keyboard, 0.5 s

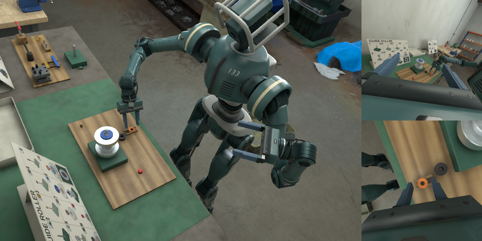R -74 1035 929, 16 93 -33, -90 0 -44, 46. L 294 672 593, -96 7 26, 25 -6 97, 110. Base. Camera 1095, 11 72 69, 99 -15 0

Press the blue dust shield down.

R> d2 f25 s4
